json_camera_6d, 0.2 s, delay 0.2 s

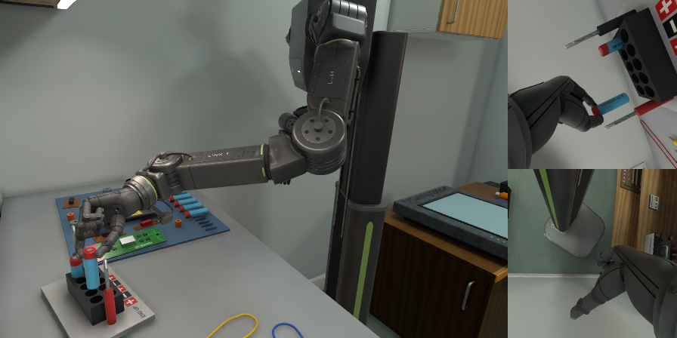R 132 11 1345, -1 57 82, -8 82 -57, 81, tips 13 -10 103, 18 89 104, 3 90 105, -11 90 102, -24 88 86. L -252 127 529, 5 63 -78, 100 2 8, 6, tips 13 -25 104, 13 -51 106, 5 -38 53, -8 -35 47, -18 -35 43. Base. Camera 1285, 3 -95 -31
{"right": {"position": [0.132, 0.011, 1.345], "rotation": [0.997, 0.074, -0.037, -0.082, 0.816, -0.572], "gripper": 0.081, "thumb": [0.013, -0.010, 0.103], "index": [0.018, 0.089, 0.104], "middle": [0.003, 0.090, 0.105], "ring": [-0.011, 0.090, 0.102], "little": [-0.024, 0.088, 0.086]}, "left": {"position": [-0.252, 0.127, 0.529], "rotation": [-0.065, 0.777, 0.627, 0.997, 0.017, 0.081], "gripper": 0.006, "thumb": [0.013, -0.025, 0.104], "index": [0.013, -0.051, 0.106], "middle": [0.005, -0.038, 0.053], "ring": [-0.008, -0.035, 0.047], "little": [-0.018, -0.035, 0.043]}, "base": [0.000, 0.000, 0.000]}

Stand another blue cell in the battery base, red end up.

{"right": {"position": [0.132, 0.011, 1.345], "rotation": [0.996, 0.075, -0.037, -0.083, 0.816, -0.572], "gripper": 0.081, "thumb": [0.013, -0.010, 0.103], "index": [0.018, 0.089, 0.104], "middle": [0.003, 0.090, 0.105], "ring": [-0.011, 0.090, 0.102], "little": [-0.024, 0.088, 0.086]}, "left": {"position": [-0.253, 0.147, 0.537], "rotation": [-0.060, 0.776, 0.628, 0.997, 0.013, 0.079], "gripper": 0.000, "thumb": [0.014, -0.038, 0.101], "index": [0.015, -0.038, 0.101], "middle": [0.005, -0.037, 0.053], "ring": [-0.008, -0.035, 0.048], "little": [-0.018, -0.035, 0.043]}, "base": [0.000, 0.000, 0.000]}
